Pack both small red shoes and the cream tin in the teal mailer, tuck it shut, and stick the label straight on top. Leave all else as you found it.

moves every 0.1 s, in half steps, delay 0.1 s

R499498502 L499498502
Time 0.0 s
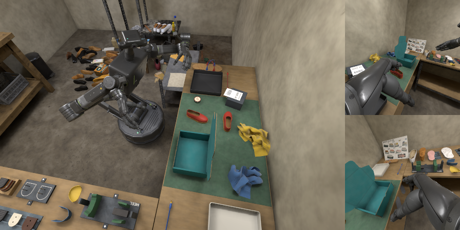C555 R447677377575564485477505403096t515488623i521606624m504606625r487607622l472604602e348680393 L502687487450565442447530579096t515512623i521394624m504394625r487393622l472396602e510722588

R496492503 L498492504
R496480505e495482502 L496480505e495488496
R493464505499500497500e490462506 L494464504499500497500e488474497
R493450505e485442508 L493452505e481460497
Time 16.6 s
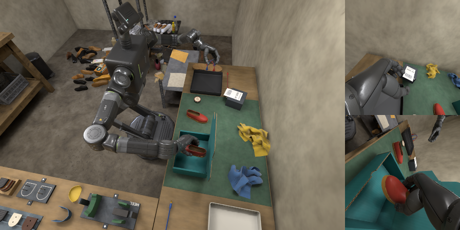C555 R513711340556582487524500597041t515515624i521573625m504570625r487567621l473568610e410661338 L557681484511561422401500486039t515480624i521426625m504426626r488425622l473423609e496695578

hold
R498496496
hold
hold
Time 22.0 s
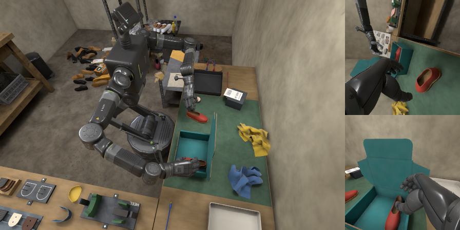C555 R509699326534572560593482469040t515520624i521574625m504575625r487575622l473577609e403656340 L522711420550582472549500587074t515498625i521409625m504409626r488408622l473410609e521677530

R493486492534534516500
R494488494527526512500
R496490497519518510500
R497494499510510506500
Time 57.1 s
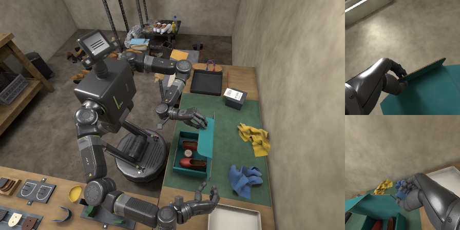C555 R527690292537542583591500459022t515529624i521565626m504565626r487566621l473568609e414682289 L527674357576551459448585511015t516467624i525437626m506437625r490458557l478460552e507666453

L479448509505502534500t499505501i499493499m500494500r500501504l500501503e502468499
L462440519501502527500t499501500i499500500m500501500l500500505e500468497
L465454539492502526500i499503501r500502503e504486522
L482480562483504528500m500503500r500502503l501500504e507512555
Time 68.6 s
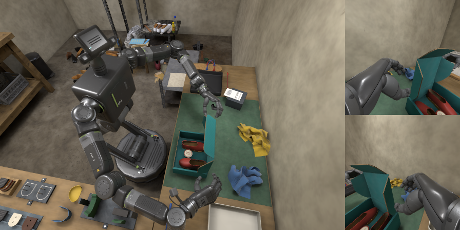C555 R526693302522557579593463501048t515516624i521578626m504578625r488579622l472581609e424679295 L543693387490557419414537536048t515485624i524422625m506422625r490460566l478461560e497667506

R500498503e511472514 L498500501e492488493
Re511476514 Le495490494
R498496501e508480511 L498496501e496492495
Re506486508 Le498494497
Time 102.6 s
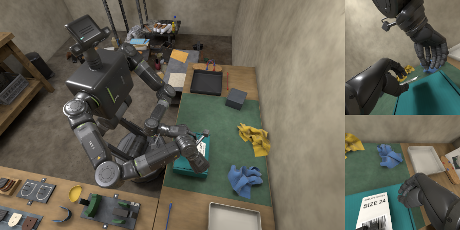C555 R523706326500592539562530428000t516542623i521555624m504555624r488556621l473559609e432657297 L512699349559580488420560505023t515474625i524435625m506435625r490460565l479461559e479694432

Ri500501501
Lt500499500
hold
Lt500498500
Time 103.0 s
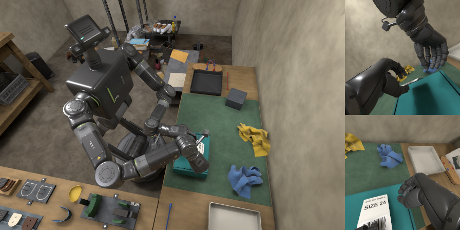C555 R523706326500592539562530428003t515538624i521556626m504556625r488556621l473559609e432657297 L512699349559580488420560505025t515475625i524435625m506435625r490460566l479461559e479695432

Lt500498500
Lt500498499
Lt500498499
hold
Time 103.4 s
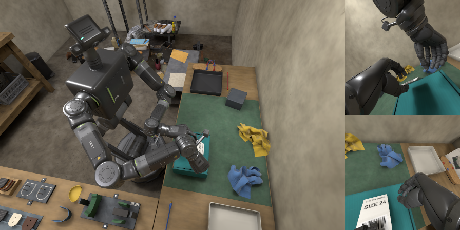C555 R523706326500592539562530428003t515538624i521556626m504556625r488556621l473559609e432657297 L512699349559580488420560505023t515473625i524435625m506435625r490460566l479461559e479695432

Lt500499500
hold
hold
hold
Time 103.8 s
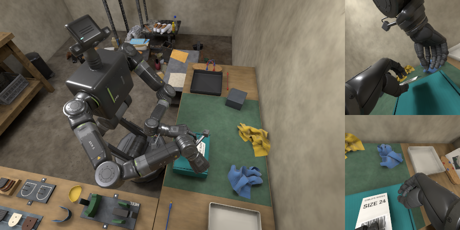C555 R523706326500592539562530428003t515538624i521556626m504556625r488556621l473559609e432657297 L512699349559580488420560505021t515472624i524435625m506435625r490460566l479461559e479695432

hold
R500500510 L492512503497498500500e502496499
R502502519 L487526502497496500500e503494498
R503504530 L482534503e498502497
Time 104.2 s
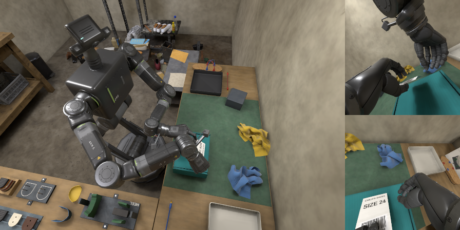C555 R523706327500592539562530428003t515538624i521556626m504556625r488556621l473559609e433657298 L511701349559580488420560503021t515471624i524435625m506435625r490460566l479461559e479694432

R503504540 L481534505500498500500e489512498
R505506549 L479534506e486516501
R505510556500498500500 L482534506
R505516559e523504520 L486530505
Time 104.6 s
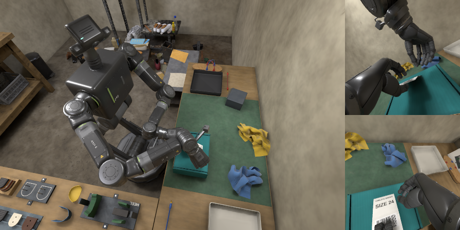C555 R524708335500592539562530428003t515538624i521556626m504556625r488556621l473559609e437659301 L507709350560580489420560502021t515471624i524435625m506435625r490460566l479461559e477697432

R504520558 L491528504
R501522554 L492524503t501500500
R500526550 L495522504e487518502
R501524542
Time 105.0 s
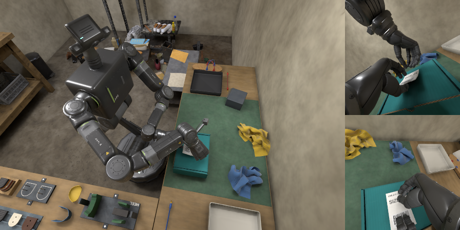C555 R525713346500592539563530428003t515538624i521556626m504556625r488556621l473559609e441661305 L506715350560580489420560502021t515471624i524435625m506435625r490460566l479461559e474700433

R501522532 L498502501
R500518520
R497516510 Lt500501500
R496514505
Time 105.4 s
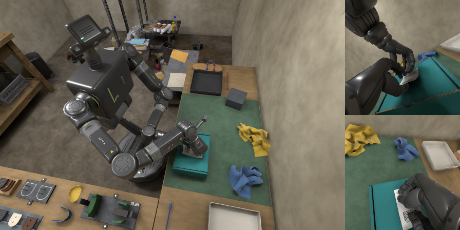C555 R525717352500592539563530428003t515538624i521556626m504556625r488556621l473559609e443663308 L506716350560580489420560502021t515471624i524435625m506435625r490460566l479461559e474700433

R498510504
R500506503
R500504503
R498504504m500501500
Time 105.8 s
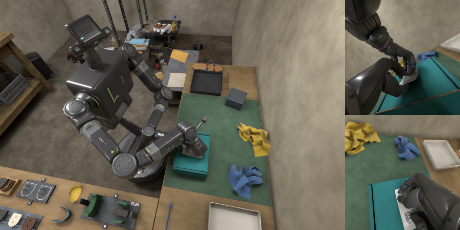C555 R525719352500592539563530428002t515538624i521556626m504554625r488555621l473559609e443664308 L506716350559580489420560502022t515472624i524435625m506435625r490460566l479461559e474700433

R498504504m500502501r499502501
Lt500499500
R498504504m499503501r499503502
Rr500504502 L500498503
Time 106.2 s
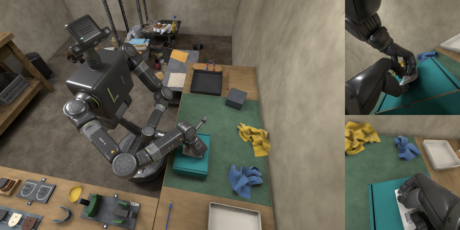C555 R525720352500592539563530428002t515538624i521556626m504554625r487554621l473559609e443664308 L506716350559580489420560502022t515472624i524435625m506435625r490460566l479461559e474700433

hold
Rm500504502
Rr499505502 L495498504
L486500505
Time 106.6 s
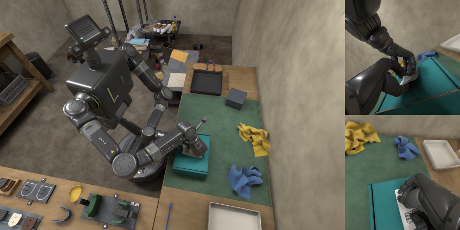C555 R525719352500592539563530428002t515538624i521556626m504555624r488554621l473559609e443664308 L506716350559580489420560502021t515471624i524435625m506435625r490460566l479461559e474700433

Rm500504502r499506503 L478500507t499500500
L470500507t498502501
Rm500505503 L476498505t499501500
Rr500507503
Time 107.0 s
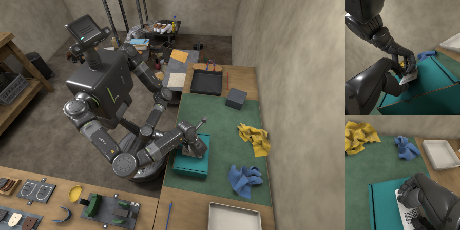C555 R525719352500592539563530428003t515538624i521556626m504555625r488555621l473559609e443664308 L501716351559580489420560502022t515472625i524435625m506435625r490460566l479461559e472702433

hold
hold
Rm500505502r499507502 L500498503
hold
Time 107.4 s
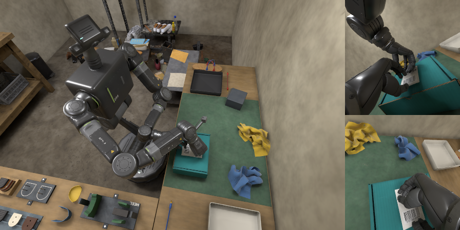C555 R525719352500592539563530428003t515538624i521556626m504555625r488555621l473559609e443664308 L501716351560580489420560502021t515471624i524435625m506435625r490460566l479461559e472702433

L502498509496504501500
Rm499505502r499507503 L506498521491512502500
L509498538484522502500
Rr499508503 L512496556475532504500e520530618
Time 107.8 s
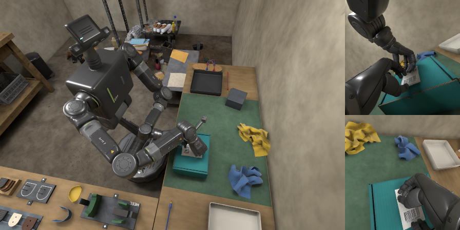C555 R525719352500592539563530428003t515538624i521556626m504556625r488556621l473559609e443664308 L501716353558579483420560504021t515471624i524435625m506435625r490460566l479461559e475704441

L516496571471538505500
Rr499508503 L521496577469538506500
L524502575475530504500
L524510565487516502500
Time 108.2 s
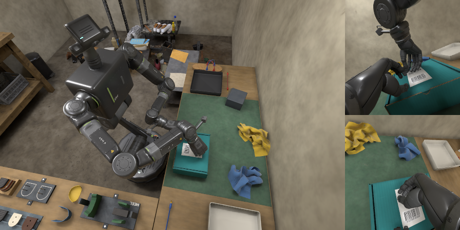C555 R525719352500592539563530428003t515538624i521556626m504556625r488556621l473559609e443664308 L504716366547575453420558513021t515471624i524435625m506435625r490460566l479461559e479706472

R492508493m500504502 L520516545496506501500
R483506478 L513520523
R465508471 L506518508
R447508483e461500465 Lt500501500
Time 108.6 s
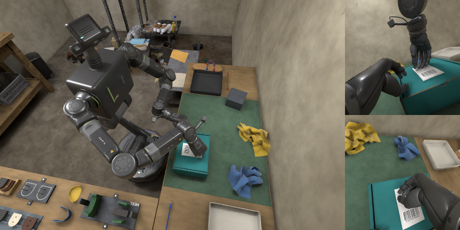C555 R523719350500592539563530428003t515538624i521556626m504557626r488557622l473559609e440664305 L508719374544573448420558515020t515470624i524435625m506435625r490460566l479461559e479705481

R436510498m500503501e463500468 L502506499t499503501
R433512508m500502501 Lt499505501
R443510521m500501500 Lt498506501
R462510539r499504502 Lt498507502
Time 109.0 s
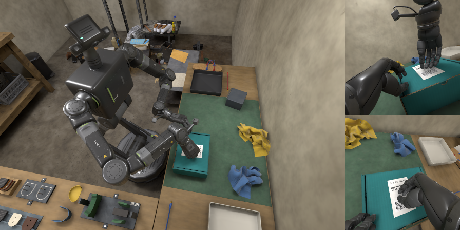C555 R512719350501592538563529428004t515538624i521556626m504558626r488559622l473559609e433664300 L508719374544573448420558515018t516468623i524435625m506435625r490460566l479461559e479705481

R491510544m500499500 Lt498507502
R522508539r499503502 Lt498508502
R546508520m500499500r499504502 Lt498509502
R558506506r499505502 Lt498510502
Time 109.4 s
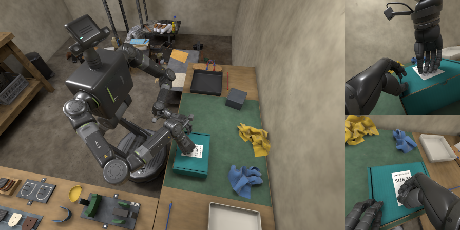C555 R512719357500592538563530428003t515538624i521556626m504556626r487556622l473559609e438665304 L508719374544573448420559515018t515468624i524435625m506435625r490460566l479461559e479705481

R562504493e531494527
R563502490 Lt498511501
R557502482r499508503
R547504472m500503501 Lt498511501
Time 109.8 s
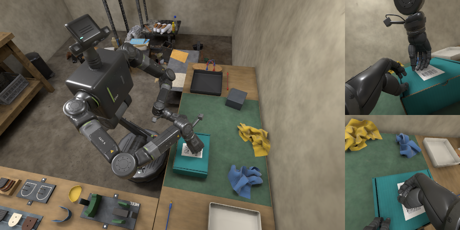C555 R524719356499592539563531428002t515538624i521556626m504555625r487555621l473559609e444664310 L508719374544573448420559514019t516469624i524435625m506435625r490460566l479461559e479705481

R530504460 Lt497512502
R509504456r500509503
R498504461m500504502 Lt496512502
R496506478r499510503 Lt496513502
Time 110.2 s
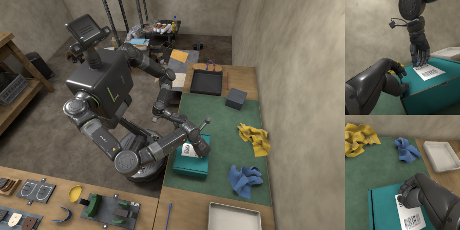C555 R529719348500592539563530428003t515538624i521556626m504555625r488555621l473559609e444664309 L508719374544573448420559514020t516470624i524435625m506435625r490460566l479461559e479705481

hold
R498506497
Lt496513501
R498502497t500497500i500503500m500506501r499513503l500503500 L499506498t496516501i500497500m500497500
R499488496t500491501i500509500m500513501r500514502l500508500 L499498498t496523500i500491500m500492500
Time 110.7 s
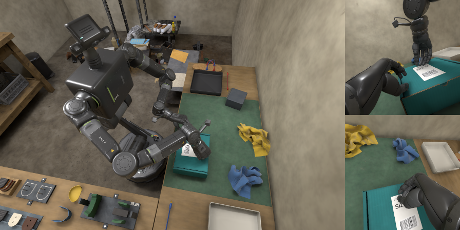C555 R529719347500592539563530429004t515537624i521556626m504557625r488557621l473559609e443664308 L508719374545573448420559514021t516470624i524434625m506434625r490460566l479461559e479705481

R497468492t500486501i500514500m500521501r500521502l499512500 L499486498t496531499i500487500m500487500
R493448480t500483500i500517500m500518499r500525500l498516500 L497470502t497531498i500489500m500489500
R485436464t500485500i500515500m500512499r500514498l500514500e482466473 L495458506t498526498
R474442437m500504500r500504498l501510500e465466461 L493450518
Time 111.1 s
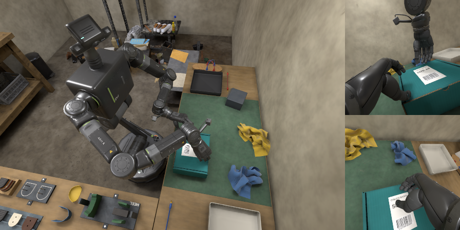C555 R528711343500592539563530428042t515519625i521575626m504579625r488583622l471577609e441659305 L508714374544574449420558515065t513501623i524421625m506421625r490460566l479461559e481703481

R467452417t500495500m500501500r500497499l501505500e453474455 L490444530t501493501
R463462405r500497500e445482454 L488444544t502484502
R464464407e443484458 L489450551t502483501
R467464410e448482464 L490454550
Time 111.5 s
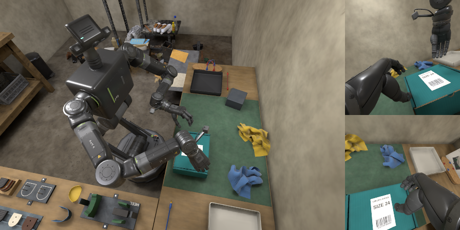C555 R521702324500592539563530428049t515515625i521579626m504579625r488580621l472582609e430655296 L506703382544574449420558515055t514490624i524421625m506421625r490460566l479461559e483700486

R469466420 L490462543
R476474435 L491472532
R482482453 L495480524
R490490477 L498490514
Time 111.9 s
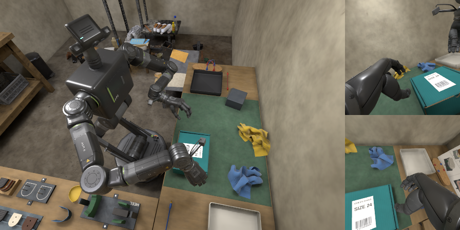C555 R516697310500592539563530429050t515515625i521579626m504579625r488580621l472582609e423652291 L505697389544574449420558515051t515486624i524421625m506421625r490460566l479461559e484697492

hold
hold
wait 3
L497498500
hold
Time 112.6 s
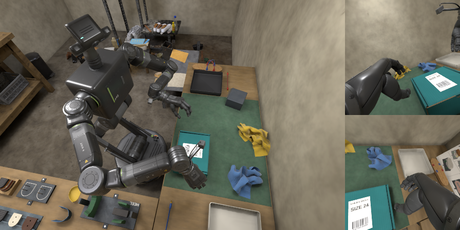C555 R516697309500592539563530428050t515515625i521579626m504579625r488580621l472582609e423652291 L505696390544574449420558515051t515486624i524421625m506421625r490460566l479461559e484697492

hold
hold
hold
hold
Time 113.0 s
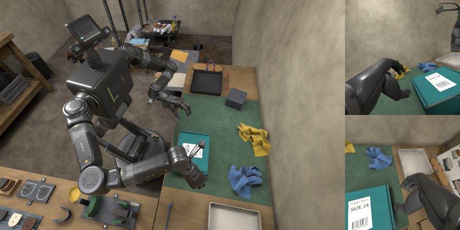C555 R516697309500592539563530428050t515515625i521579626m504579625r488580621l472582609e423652291 L505696389544574449420558515051t515486624i524421625m506421625r490460566l479461559e484697492

hold
hold
hold
hold
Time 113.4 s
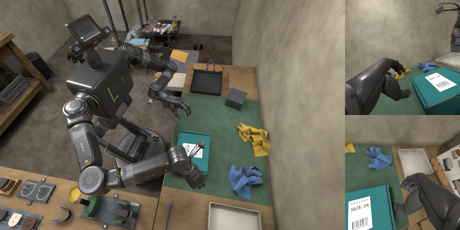C555 R516697309500592539563530428050t515515625i521579626m504579625r488580621l472582609e423652291 L505696389544574449420558515051t515486624i524421625m506421625r490460566l479461559e484697492

hold
hold
hold
hold
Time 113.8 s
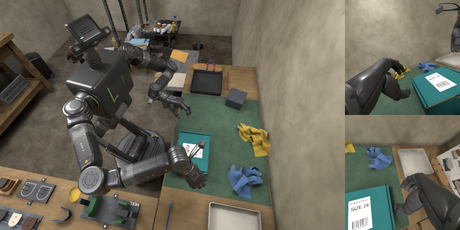C555 R516697309500592539563530428050t515515625i521579626m504579625r488580621l472582609e423652291 L505696389544574449420558515051t515486624i524421625m506421625r490460566l479461559e484697492

done
